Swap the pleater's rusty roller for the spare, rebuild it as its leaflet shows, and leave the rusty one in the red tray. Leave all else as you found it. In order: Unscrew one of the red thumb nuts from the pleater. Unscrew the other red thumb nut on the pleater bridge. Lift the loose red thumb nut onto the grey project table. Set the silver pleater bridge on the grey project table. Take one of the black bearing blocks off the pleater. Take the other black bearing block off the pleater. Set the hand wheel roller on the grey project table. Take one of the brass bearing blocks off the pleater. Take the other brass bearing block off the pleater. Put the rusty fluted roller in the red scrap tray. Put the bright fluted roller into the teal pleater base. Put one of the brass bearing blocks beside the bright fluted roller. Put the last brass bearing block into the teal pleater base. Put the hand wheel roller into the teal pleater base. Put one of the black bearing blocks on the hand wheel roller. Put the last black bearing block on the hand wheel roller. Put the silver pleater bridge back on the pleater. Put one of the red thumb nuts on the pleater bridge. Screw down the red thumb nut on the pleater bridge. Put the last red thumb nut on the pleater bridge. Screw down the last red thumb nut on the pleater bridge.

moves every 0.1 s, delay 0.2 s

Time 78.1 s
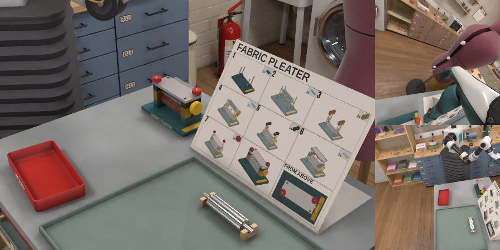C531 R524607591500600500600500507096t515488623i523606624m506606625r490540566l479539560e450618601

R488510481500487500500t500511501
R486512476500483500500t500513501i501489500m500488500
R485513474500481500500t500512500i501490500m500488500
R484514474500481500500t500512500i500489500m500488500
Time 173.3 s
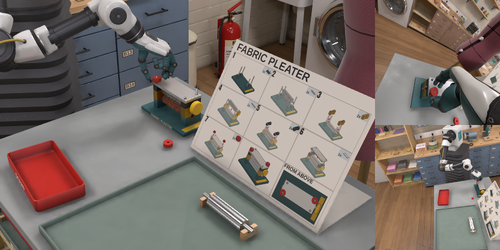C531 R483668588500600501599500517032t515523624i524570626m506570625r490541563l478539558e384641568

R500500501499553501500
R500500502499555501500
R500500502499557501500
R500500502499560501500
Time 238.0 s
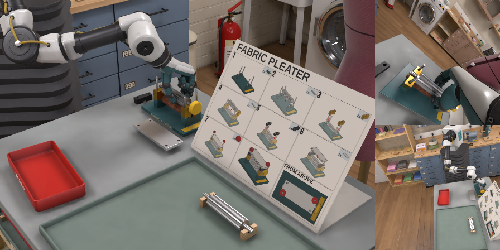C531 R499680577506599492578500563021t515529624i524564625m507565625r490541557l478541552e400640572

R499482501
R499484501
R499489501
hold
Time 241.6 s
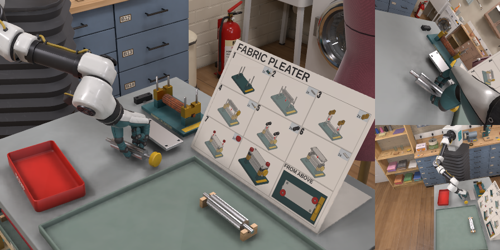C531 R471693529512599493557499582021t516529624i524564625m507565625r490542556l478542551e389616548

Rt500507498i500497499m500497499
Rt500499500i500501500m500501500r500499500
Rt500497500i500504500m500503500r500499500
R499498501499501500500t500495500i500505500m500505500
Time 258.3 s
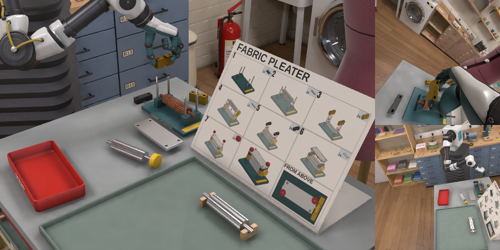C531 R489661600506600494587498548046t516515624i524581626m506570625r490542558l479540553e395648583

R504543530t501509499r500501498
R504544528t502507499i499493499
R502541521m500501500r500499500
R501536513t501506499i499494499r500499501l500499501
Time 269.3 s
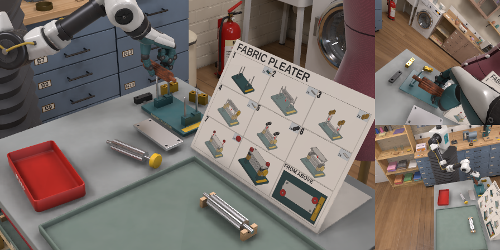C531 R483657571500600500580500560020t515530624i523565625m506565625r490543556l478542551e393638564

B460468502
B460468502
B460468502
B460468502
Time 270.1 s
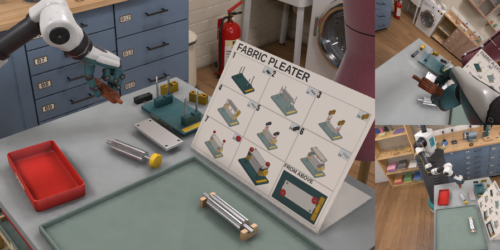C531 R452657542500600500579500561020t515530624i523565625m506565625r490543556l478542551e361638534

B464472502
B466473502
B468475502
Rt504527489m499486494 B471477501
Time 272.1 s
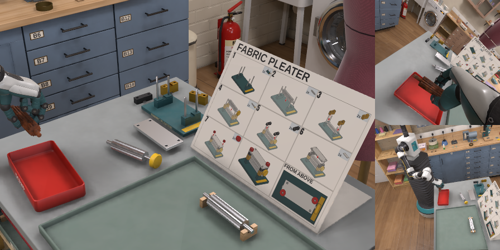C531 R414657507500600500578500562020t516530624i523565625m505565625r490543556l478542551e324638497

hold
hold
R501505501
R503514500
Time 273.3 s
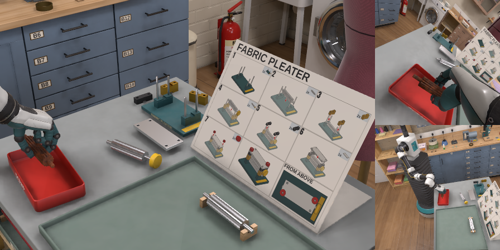C531 R419677506500600500578500562020t516530624i523565625m506565625r490543556l478542551e324639501

hold
hold
hold
R501507500500499500500
R502518499500498499500
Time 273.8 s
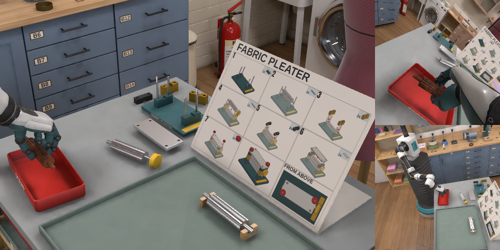C531 R419678506500600500578500562020t516530624i523565625m506565625r490543556l478542551e324639501

R501526499500498500500
R500527500
R499521501
R498513502500500499500
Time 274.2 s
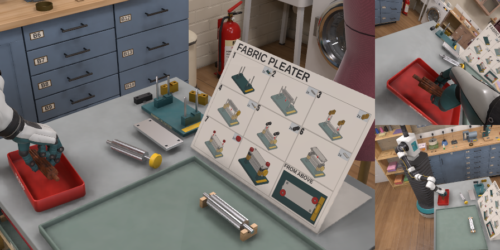C531 R420689505500600500577500564020t516530624i523565625m506565625r490543556l478542551e325639503

R499504501t501527490
R498501501t501521493i499488497m500489496
Rt500507498i500496499m500496499
Rt500499500i500501500m500501500
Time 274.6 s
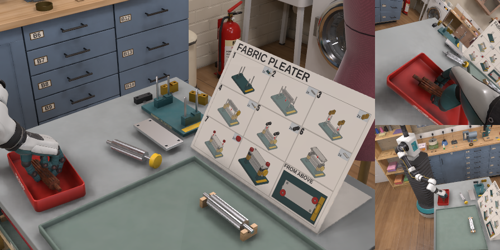C531 R420693505501600500577500564020t515530624i523565625m506565625r490543556l478542551e325639503

Rt500497500i500504500m500503500
Rt500496500i499505500m500505500
R499499501t500492500i500509500m500508500r500498503l500498504
Rt500491500i500509500m500508500r500497504l500499503
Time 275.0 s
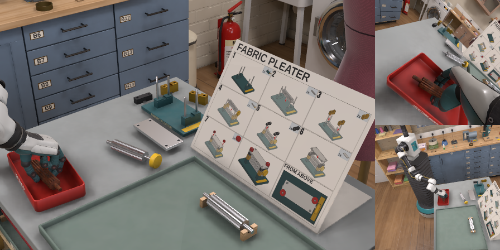C531 R420693505501600500577500564027t515526624i523568625m506568625r490543556l478542551e325639503

Ri500507500r500498506l501498506
R499497501t500495501i500504500m500503500l500500503
R499489501t500500501i501500500m500501500r500500506l501499505
R498477501t501510499i500496500m500496499r500500503l501499503
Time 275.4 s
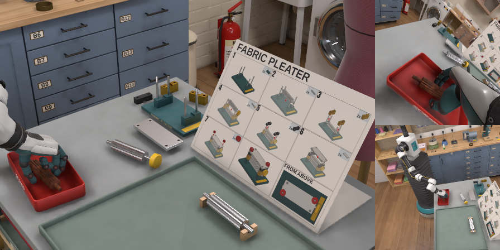C531 R420693505500600500577500564043t515518624i523576625m506575625r490540561l478540556e326639503

R496463501t501521496i499491499m500491498r500501499l501500500
R494454501t500505499i500498500m500498500r500500501l500500501
R491449501t499493501m500502501
R489451502
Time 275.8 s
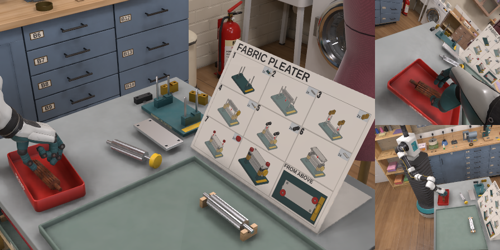C531 R420682505501600500577500564025t516531622i523571625m506570624r490541564l479539558e324639502

R489456502
R491463502
R493474502
R495482501
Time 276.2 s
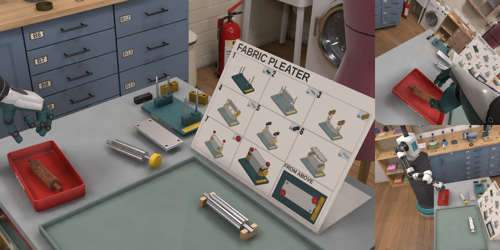C531 R416663505501600500577500564038t515521624i524573625m506573625r490540566l479539560e323639498

R497491501
hold
R499498501
hold
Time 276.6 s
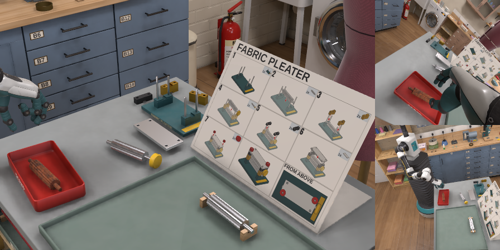C531 R414657506501600500577500564038t515520624i524573625m506573625r490540566l479539560e324638496

hold
B499499501
B499496504
B498493507
B496491510
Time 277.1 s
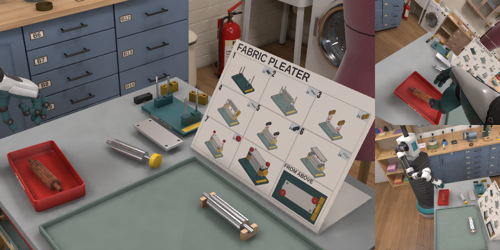C531 R414657506500600500577500564038t515520624i524573625m506573625r490540566l479539560e324638496

B495488512
B495485515
B494482518
B493480521
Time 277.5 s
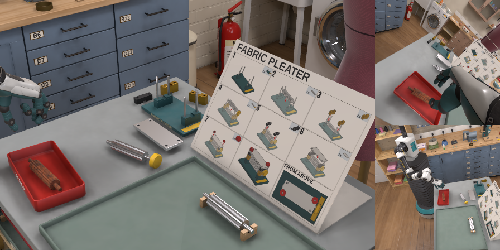C531 R415657506500600500574500567038t515520624i524573625m506573625r490540566l479539560e325638493

B492478523
B491475525
B490472528
B490470530
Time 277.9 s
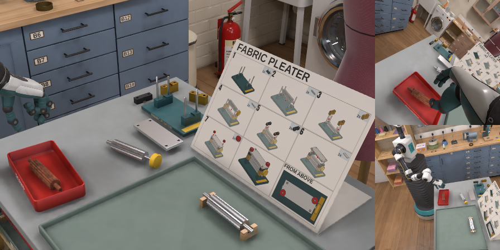C531 R417657506500600500569500572038t515520624i524573625m506573625r490540566l479539560e328638486

B489468532
B489467534
B488465536
B488463538
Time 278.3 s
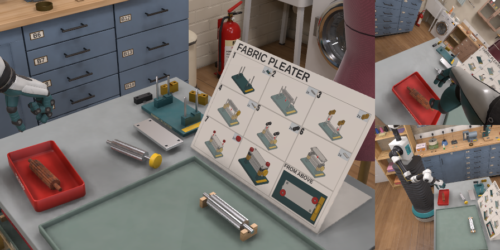C531 R419657506500600500563500578038t515520624i524573625m506573625r490540566l479539560e331638480

B487461540
B486459542
B486458542
B486457543
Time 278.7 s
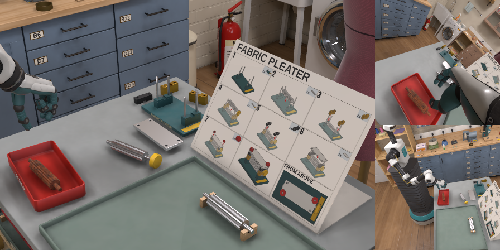C531 R421657508500600500553500585038t515520624i524573625m506573625r490540566l479539560e337638472

B486456544
B485455545
B485454547
B485453548
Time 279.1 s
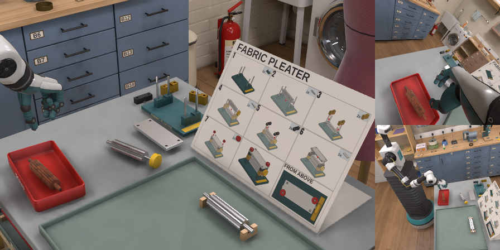C531 R424657509500600500540500592038t515520624i524573625m506573625r490540566l479539560e348638460

B485453548
B485454547
B484453547
B484452548
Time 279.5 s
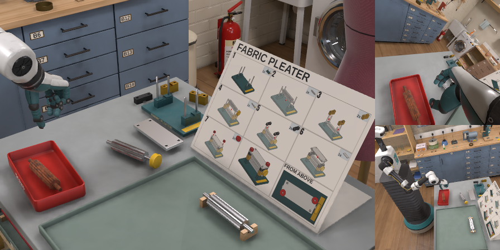C531 R427657511500600500526500597038t515520624i524573625m506573625r490540566l479539560e358638452

B485453548
B485454547
B485455545
B485455545
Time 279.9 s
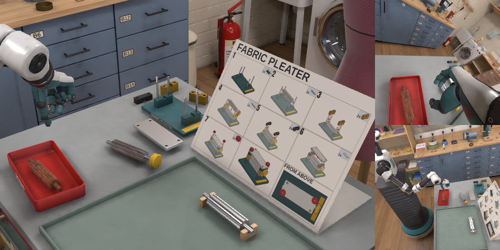C531 R429657514500600500512500599038t515520624i524573625m506573625r490540566l479539560e370638445

B486457544
B486457544
B486458542
B487459541
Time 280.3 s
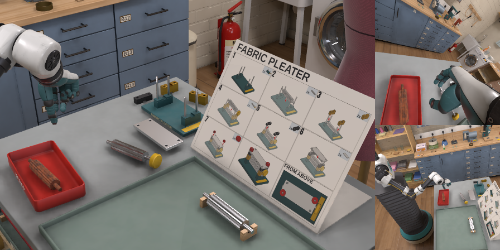C531 R431657516500600500498500600038t515520624i524573625m506573625r490540566l479539560e382638440

B487462539
B487463538
B488465536
B489466534
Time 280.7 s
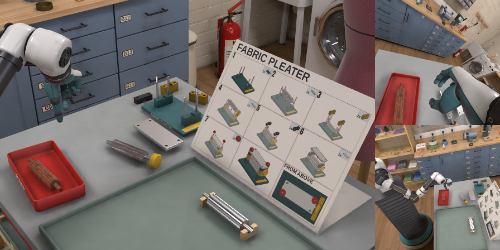C531 R432657519500600500486500599038t515520624i524573625m506573625r490540566l479539560e393638437

B490469532
B490471530
B491473527
B492476524
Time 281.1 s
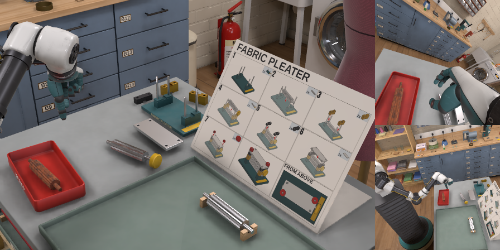C531 R433657521500600500477500597038t515520624i524573625m506573625r490540566l479539560e400638436

B492479522
B493480520
B494483518
B495486515
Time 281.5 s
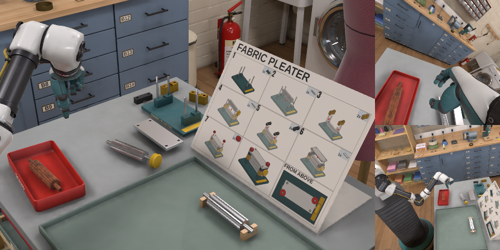C531 R433657523500600500470500595038t515520624i524573625m506573625r490540566l479539560e407638435

B496489512
B497491509
B498494506
B498497503
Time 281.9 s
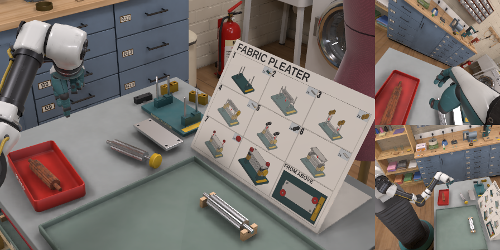C531 R434657524500600500466500594038t515520624i524573625m506573625r490540566l479539560e411638436

hold
hold
hold
hold
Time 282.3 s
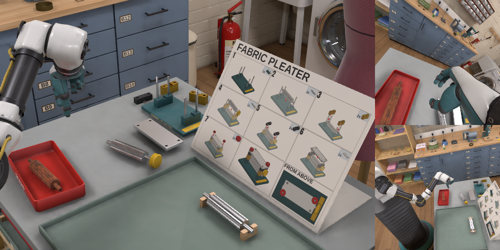C531 R433657524500600500465500594038t515520624i524573625m506573625r490540566l479539560e412638435

hold
hold
hold
hold
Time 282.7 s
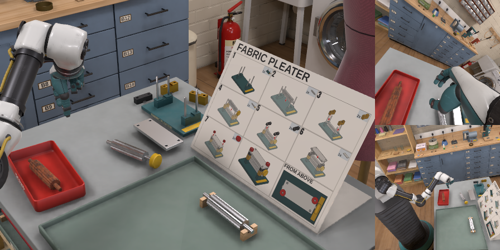C531 R434657524500600500465500594038t515520624i524573625m506573625r490540566l479539560e412638435

R507500494500503500500t500496500i500504500m500504500
R517503488501507500500
R529506481502512500500
R539507475502516501500
R544508471503518501500
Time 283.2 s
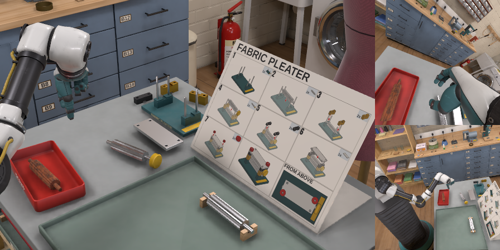C531 R439658521500600501472499596045t514517624i524577625m506577625r490540566l479539560e418638428

R545509470503518500500
R545510470503518500500
R545509471503519499500
R544509471502519499500
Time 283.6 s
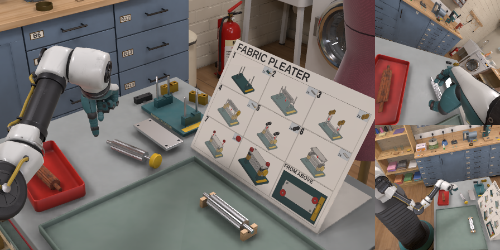C531 R459663509500600505498495600046t514517624i524577625m506577625r490540566l479539560e430635410

R545510471502518499500
R546510471502518499500
R546510471503519499500
R545509471503519499500
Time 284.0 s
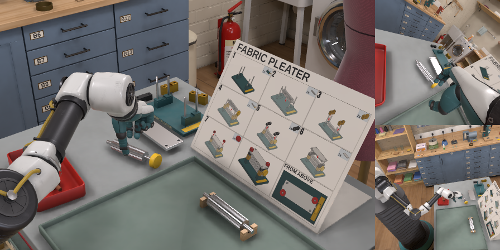C531 R476667498502600508522492597046t514517624i524577625m506577625r490540566l479539560e436630399

R544509471502518498500
R544510472502518498500
R544510472502518498500
R544509472501518498500
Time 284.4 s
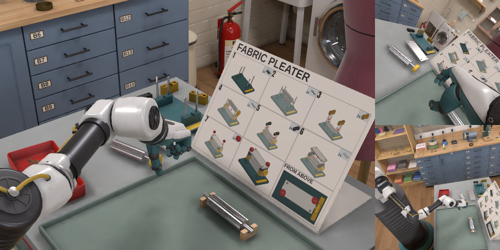C531 R497672486505599511548488587046t514517624i524577625m506577625r490540566l479539560e440624391

R542509473501518498500
R536508477501516498500
R529506481501513498500
R519503487501508498500
